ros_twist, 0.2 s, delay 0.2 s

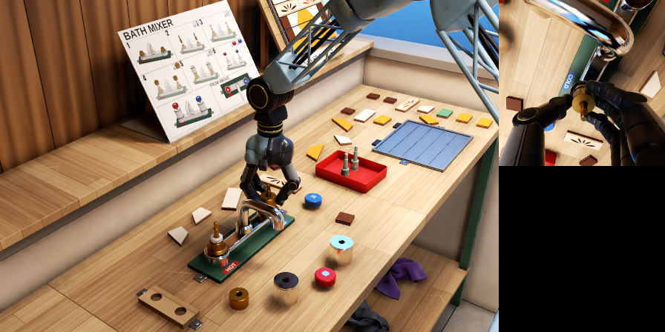R 754 -163 85, 0 1 -100, 93 36 0, 34, tips 0 -27 175, 30 15 175, 0 30 179, -30 14 175. Camera 111 793 820, 52 -70 -49, -81 -59 -2

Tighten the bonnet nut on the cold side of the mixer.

twist: {linear: {x: 0.000, y: -0.001, z: -0.002}, angular: {x: -0.01, y: 0.04, z: -1.85}}
gripper: {position: 0.019}
thumb: {thumb_x: 0.000, thumb_y: 0.000, thumb_z: 0.000}
index: {index_x: 0.000, index_y: 0.000, index_z: 0.000}
middle: {middle_x: 0.000, middle_y: 0.000, middle_z: 0.000}
ring: {ring_x: 0.000, ring_y: 0.000, ring_z: 0.000}
